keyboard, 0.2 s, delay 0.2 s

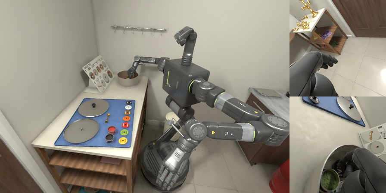R -108 681 1396, -1 100 1, -60 0 -80, 39, tips 15 10 124, 15 84 125, 6 44 74, -10 40 66, -22 39 59. L 127 579 310, 0 100 0, 72 0 70, 96, tips 15 12 123, 21 -106 124, 4 -106 125, -13 -107 122, -28 -104 102. Base. Camera 747, 3 55 84, 100 -5 0

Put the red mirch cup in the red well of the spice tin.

R> a4 r27 s31 q4 j1 z3
